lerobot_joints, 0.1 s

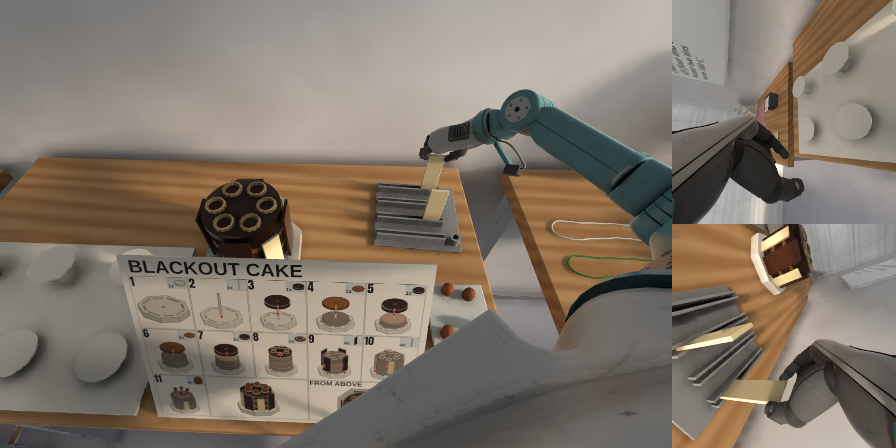R joints 10 62 -7 77 89 -46 -83, 485 -536 980, 39 -30 -87, 61 79 0, 19, tips 15 23 124, 16 71 125, 6 43 70. L joints 55 59 -63 111 25 -94 50, 472 409 1052, -14 48 -87, -97 -26 1, 21, tips 15 -22 124, 16 -72 126, 6 -43 74. Torso joints 435. Base. Head -31 52. Camera 97 -38 1484, 53 -31 -79, -51 -86 0
{"right_j1.pos": 10.4, "right_j2.pos": 61.5, "right_j3.pos": -7.1, "right_j4.pos": 77.0, "right_j5.pos": 89.3, "right_j6.pos": -46.0, "right_j7.pos": -83.0, "right_grip.pos": 19, "right_thumb_x.pos": 15.3, "right_thumb_y.pos": 23.3, "right_thumb_z.pos": 123.9, "right_index_x.pos": 15.5, "right_index_y.pos": 70.7, "right_index_z.pos": 125.0, "right_middle_x.pos": 6.0, "right_middle_y.pos": 43.1, "right_middle_z.pos": 69.8, "left_j1.pos": 55.0, "left_j2.pos": 59.2, "left_j3.pos": -63.1, "left_j4.pos": 110.7, "left_j5.pos": 24.9, "left_j6.pos": -94.4, "left_j7.pos": 49.7, "left_grip.pos": 22, "left_thumb_x.pos": 15.3, "left_thumb_y.pos": -21.9, "left_thumb_z.pos": 124.4, "left_index_x.pos": 15.7, "left_index_y.pos": -71.7, "left_index_z.pos": 125.5, "left_middle_x.pos": 6.4, "left_middle_y.pos": -43.3, "left_middle_z.pos": 74.2, "t1.pos": 434.5, "forward.pos": 0.0, "left.pos": 0.0, "turn_left.pos": 0.0, "pan.pos": -30.5, "tilt.pos": 52.1}

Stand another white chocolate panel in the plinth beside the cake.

{"right_j1.pos": 10.2, "right_j2.pos": 64.0, "right_j3.pos": -5.9, "right_j4.pos": 79.5, "right_j5.pos": 89.6, "right_j6.pos": -47.5, "right_j7.pos": -80.1, "right_grip.pos": 4, "right_thumb_x.pos": 16.1, "right_thumb_y.pos": 37.7, "right_thumb_z.pos": 120.8, "right_index_x.pos": 16.6, "right_index_y.pos": 56.7, "right_index_z.pos": 121.9, "right_middle_x.pos": 6.0, "right_middle_y.pos": 43.1, "right_middle_z.pos": 66.8, "left_j1.pos": 55.0, "left_j2.pos": 59.2, "left_j3.pos": -63.1, "left_j4.pos": 110.7, "left_j5.pos": 24.9, "left_j6.pos": -94.4, "left_j7.pos": 49.7, "left_grip.pos": 22, "left_thumb_x.pos": 15.4, "left_thumb_y.pos": -21.7, "left_thumb_z.pos": 124.4, "left_index_x.pos": 15.6, "left_index_y.pos": -71.5, "left_index_z.pos": 125.6, "left_middle_x.pos": 6.4, "left_middle_y.pos": -43.9, "left_middle_z.pos": 73.8, "t1.pos": 434.6, "forward.pos": 0.1, "left.pos": 0.0, "turn_left.pos": 0.0, "pan.pos": -30.5, "tilt.pos": 52.1}
